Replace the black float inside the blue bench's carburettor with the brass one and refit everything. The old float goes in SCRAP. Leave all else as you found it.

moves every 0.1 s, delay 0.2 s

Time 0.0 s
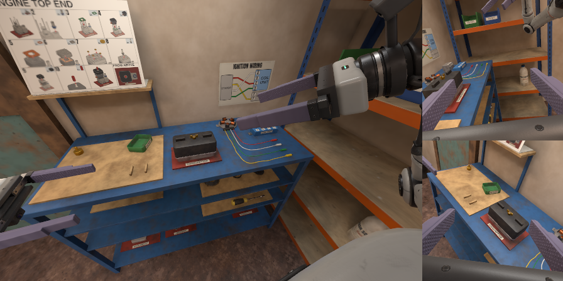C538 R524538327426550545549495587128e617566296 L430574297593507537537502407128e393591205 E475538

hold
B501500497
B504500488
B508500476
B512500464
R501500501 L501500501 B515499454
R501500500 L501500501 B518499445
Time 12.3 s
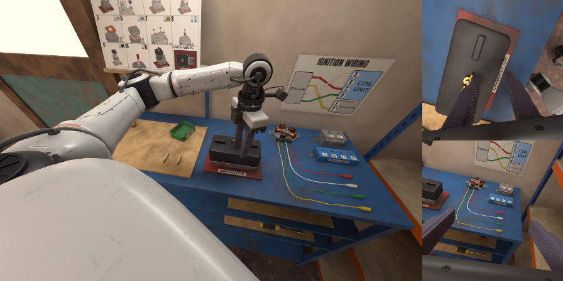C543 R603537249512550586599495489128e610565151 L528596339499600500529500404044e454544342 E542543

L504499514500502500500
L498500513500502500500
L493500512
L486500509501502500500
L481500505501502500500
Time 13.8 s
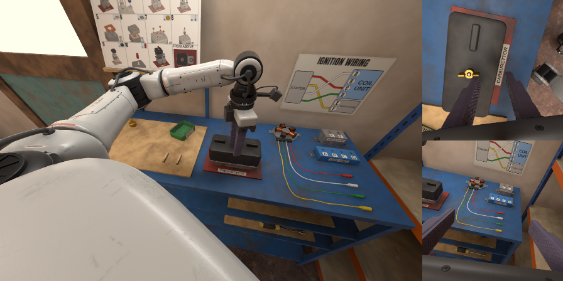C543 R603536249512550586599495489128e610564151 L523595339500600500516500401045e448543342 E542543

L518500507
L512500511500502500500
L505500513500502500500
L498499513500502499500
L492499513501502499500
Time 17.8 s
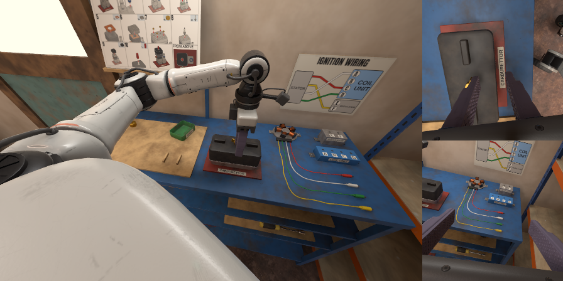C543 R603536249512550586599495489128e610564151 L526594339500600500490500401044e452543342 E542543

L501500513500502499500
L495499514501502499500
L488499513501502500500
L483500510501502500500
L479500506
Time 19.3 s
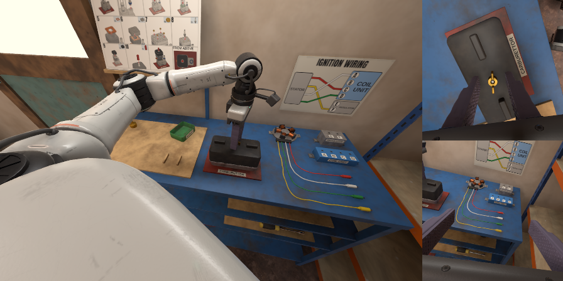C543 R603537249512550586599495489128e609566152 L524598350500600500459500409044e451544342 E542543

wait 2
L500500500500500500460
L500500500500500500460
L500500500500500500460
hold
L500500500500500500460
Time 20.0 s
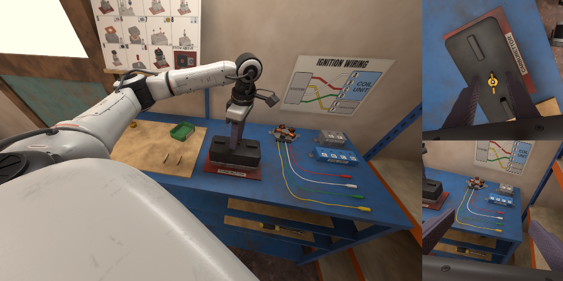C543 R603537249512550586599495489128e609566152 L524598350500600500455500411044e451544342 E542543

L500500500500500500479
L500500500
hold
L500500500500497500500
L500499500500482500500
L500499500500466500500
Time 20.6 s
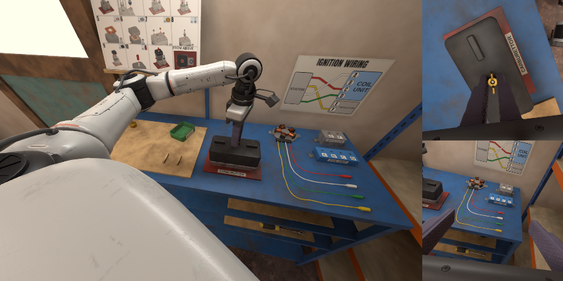C543 R603537249512550586599495489128e609566152 L524598350500600500455500411015e451544342 E542543

L500498500500459500500
L500498500500458500500
L500498500500459500500
L500499500500462500500
L500499500500476500500
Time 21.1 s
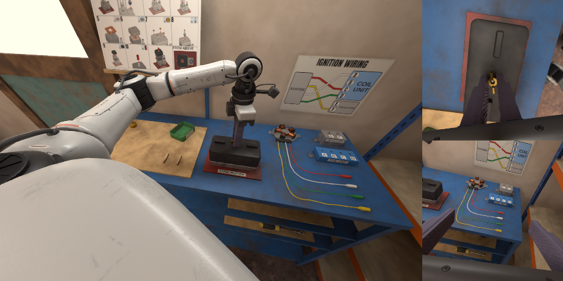C543 R603537249512550586599495489128e609566152 L524597350500600500520500402015e451545342 E542543

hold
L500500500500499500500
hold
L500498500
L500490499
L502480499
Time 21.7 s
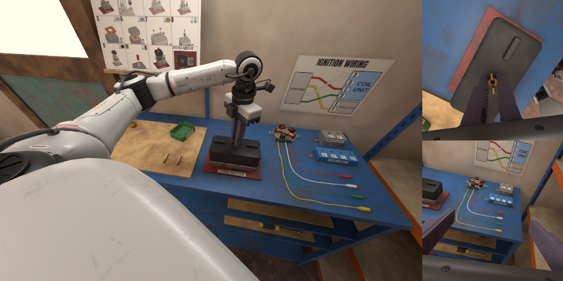C543 R603537249512550586599495489128e609566152 L524597350500600500547500412015e451545342 E542543

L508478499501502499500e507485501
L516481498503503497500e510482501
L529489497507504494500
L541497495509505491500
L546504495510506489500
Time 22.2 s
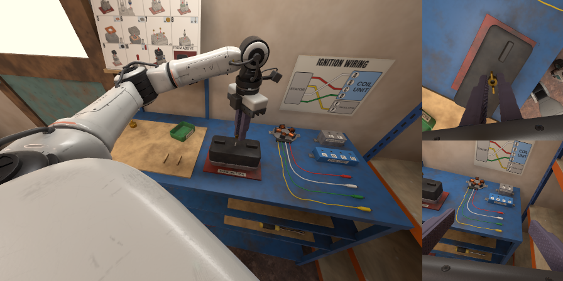C543 R603537249512550586599495489128e609566152 L528588349502600502545501411016e454539342 E542543

L548509494510506488500
L547516493507506490500
L544522492503506495500
L535530493498506502500
L524536494494506508500
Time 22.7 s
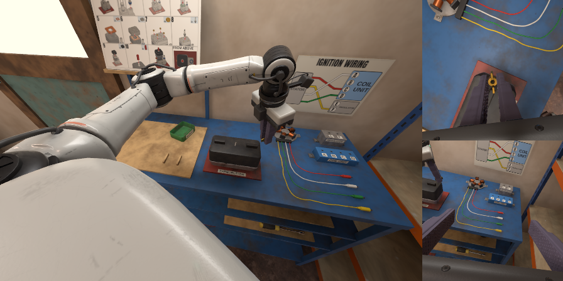C543 R603537249512550586599495489128e610566152 L553591346521596518536509407015e465541341 E542543

L511542495492506512500
L502543496492505513500
L498542497493505511500
L497538498495505507500
L498529500498503503500
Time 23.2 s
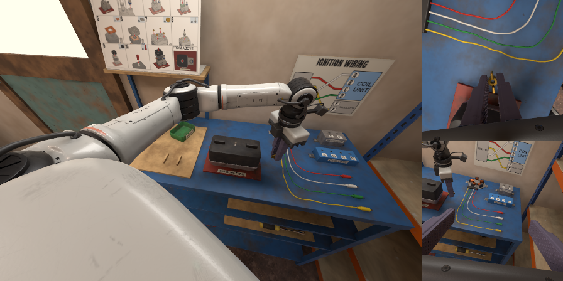C543 R603537249512550586599495489128e609566151 L564611343507600505525503403015e484548336 E542543

L499517500500501501500
L500507500
hold
hold
hold
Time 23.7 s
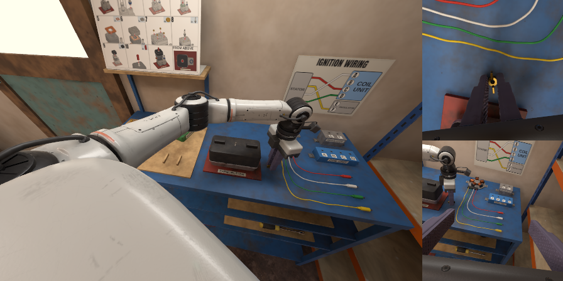C543 R603537249512550586599495489128e609566152 L563624343500600500520500402015e489553333 E542543

L500502500500500500516
hold
hold
hold
hold
hold
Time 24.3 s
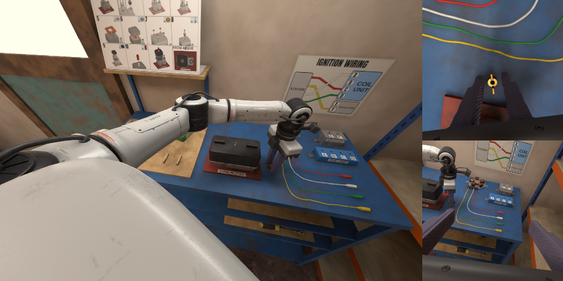C543 R603537249512550586599495489128e609566151 L563625343500600500520500402031e489553332 E542543

L500493500
L500481500500501500500
L501467501502503497500
L503456502506506492500
L499453503509508489540
L493456505510508488540
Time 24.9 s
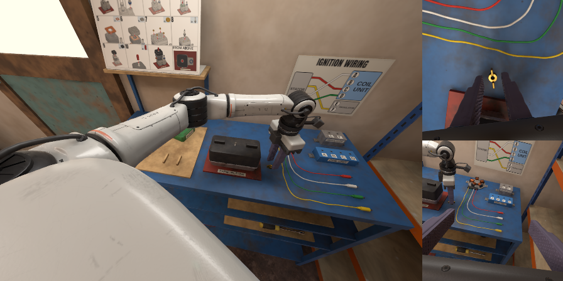C543 R603537249512550586599495489128e609566152 L563617343502600502518501402031e487550334 E542543

L482463507509508491540
L468470508507508496540
L456478508502509503540
L450486508496509510537
L449494507491508513500
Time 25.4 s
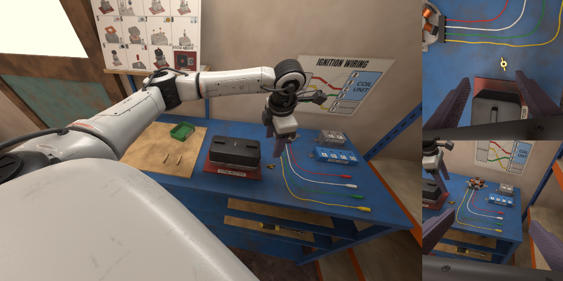C543 R603537249512550586599495489128e609566152 L555595346520596517504517401086e468542341 E542543

L450498505489508514500
L457501504491507511500
L470506504495505507500
L482508502498504504500
L493504501
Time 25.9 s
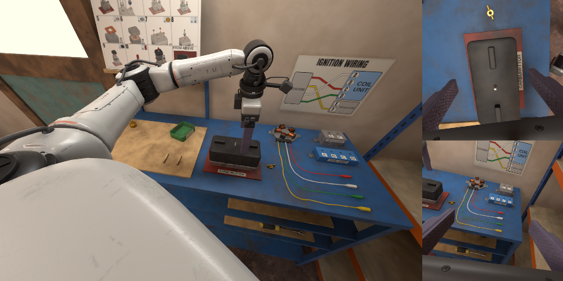C543 R603537249512550586599495489128e609566152 L529591349503600502486503401123e453539342 E542543

hold
L500500500
hold
L500505500
L501513500
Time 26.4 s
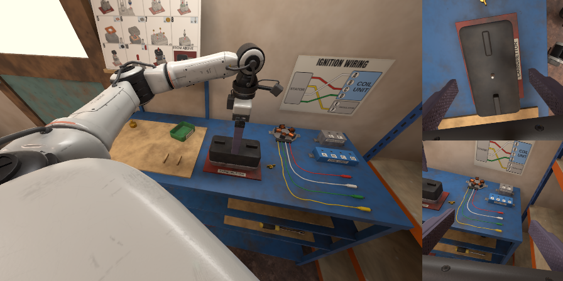C543 R603537249512550586599495489128e609566152 L524593350500600500483500402123e451540342 E542543

L500520500
L500524500
L500523500
L500518500
L500511500
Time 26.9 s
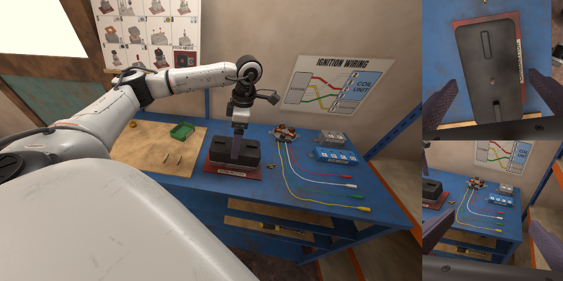C543 R603537249512550586599495489128e609566152 L524600350500600500483500401123e450543342 E542543

L500505500
hold
hold
L500500500499500500471
hold
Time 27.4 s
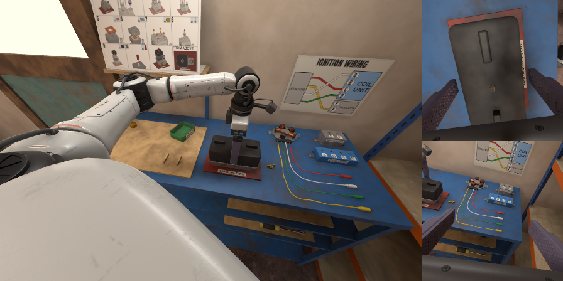C543 R603537249512550586599495489128e609566152 L524606350500600501483500401123e450545342 E542543

hold
hold
hold
hold
hold
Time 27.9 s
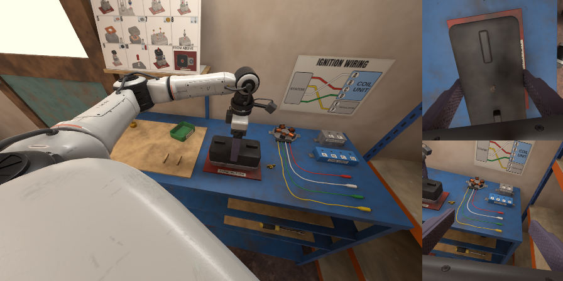C543 R603537249512550586599495489128e609566152 L524606350500600500483500401097e450545342 E542543

L500500500500500500495
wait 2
L500489500
L500477500
L500469500
L500467500
L500466500
L498467500501500500500
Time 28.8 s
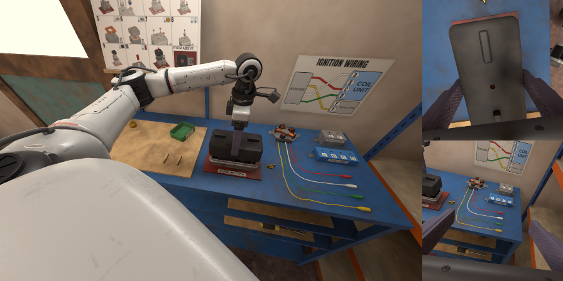C543 R603537249512550586599495489128e609566152 L524596350500600500483500401097e450542342 E542543

L491473502502500499500
L482480505504500497500e479491499
L469488509508500494500e457493495
L459496512511500493500e441500490
L453503513513499494500
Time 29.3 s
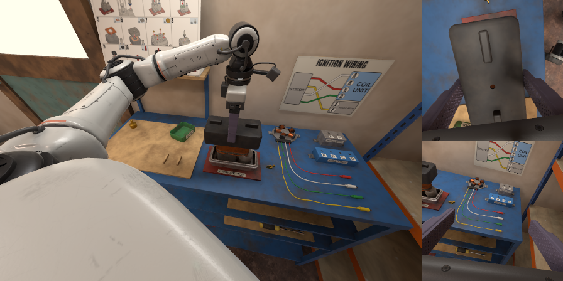C543 R603538249512550586599495489128e609567152 L518582351503600505483506402097e447537342 E542543

L452506513514499495500
L451509512510500499500
L449509511506500502500
L449509511503499504500
L449509510501499505500
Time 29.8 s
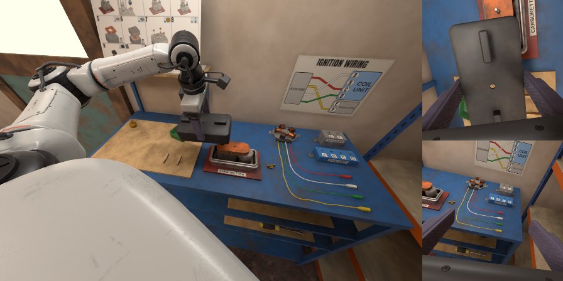C543 R603537249512550586599495489128e609566152 L492584358511596527484529406097e415537331 E542543

L449509510500499505500
L448509509501499505500
L448509509501499505500
L449509509500499505500
L449509510499499504500e480498471
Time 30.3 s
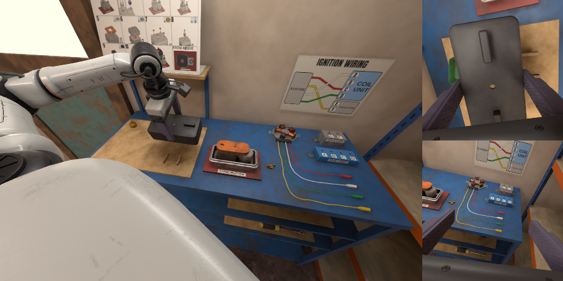C543 R603537249512550586599495489128e609566152 L463590362503595530483530406097e395537314 E542543

L449510509497499504500e484501475
L450512507492499503500
L452516505488499502500
L457523504485500500500
L464528503485500498500
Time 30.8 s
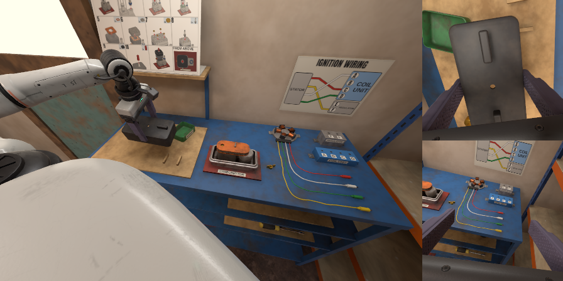C543 R603538249512550586599495489128e609567152 L435596367497598521483520404097e385536300 E542543

L476532502489500498500
L487533500494500499500
L495525499
L499516500499500500500
L501507500
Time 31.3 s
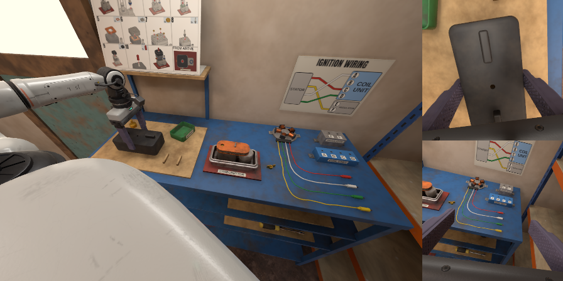C543 R603538249512550586599495489128e609567152 L421613367500600500483500401097e386535301 E542543

L501502500
hold
hold
L500501500501500500516
hold
L500501500500500500500
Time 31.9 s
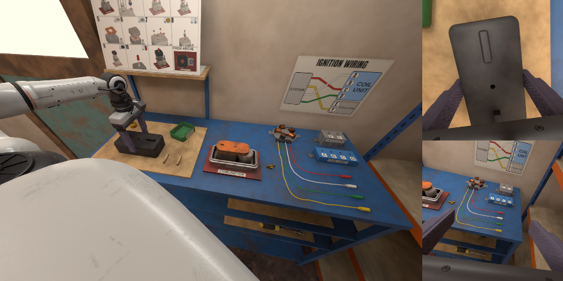C543 R603538249512550586599495489128e609567152 L421615367500600500483500401097e386535302 E542543

hold
hold
hold
L500493500
L500482501e499504499
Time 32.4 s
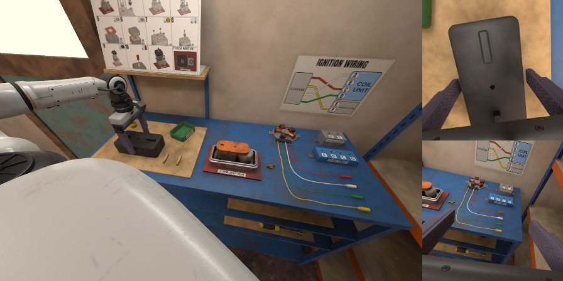C543 R603538249512550586599495489128e609567152 L421616367500600500483500401113e386535302 E542543

L504475500501500500500
L510474498502500501500
L521477497505500501500
L536482497510500502500
L547487496515500502463
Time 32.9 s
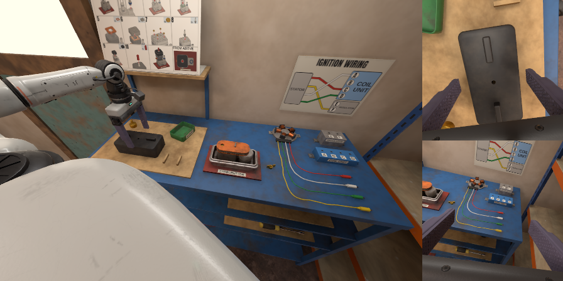C543 R603537249512550586599495489128e609566152 L424605367499600503483503401113e386535301 E542543

L552491495517500500500
L554493493513500498500
L555493492508501496500
L556494491504501495500
L555495490501501495500
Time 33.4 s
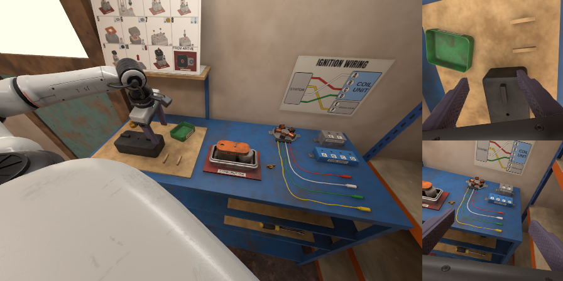C543 R603537249512550586599495489128e609566152 L451598364498596528483527405076e388535304 E542543

L555494490499501495500
L555494490498501494500
L555494489497501495500
Re500499500 L555495488495501497500e542502531
L555495488492500499500
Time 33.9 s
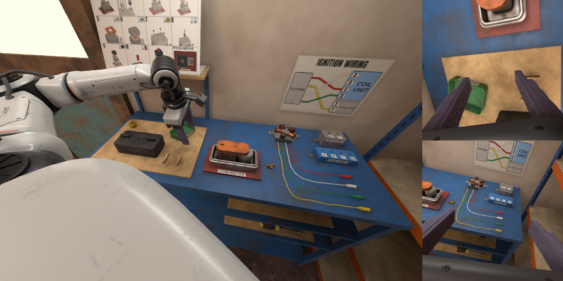C543 R603537249512550586599495489128e609566152 L482595359508595529484530406076e402538321 E542543

L553494487488500502500
L551496485485501505500
L549498486486500506500
L542501488490500505500
L529506492494500503500
